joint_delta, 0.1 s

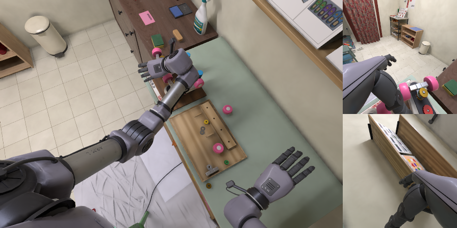R joints -26 0 136 123 21 -151, 444 -255 299, 75 -49 -44, 58 16 80, 96, tips 15 -12 123, 26 105 124, 5 106 125, -16 106 122, -40 102 103. L joints 33 -5 61 -46 -93 146, 603 364 198, 53 27 -80, 65 -74 18, 96, tips 15 37 107, 29 -132 104, 5 -132 106, -19 -129 105, -44 -120 88. Torso joints 602. Base. Head 33 69. Camera 207 30 869, 30 20 -93, 54 -84 0

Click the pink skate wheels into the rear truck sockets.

Rt500500500i500500500m500500500r500500500 L498501506502503488500t500498502i499503503m500503503r500501502l500499499 B500500500 E499500
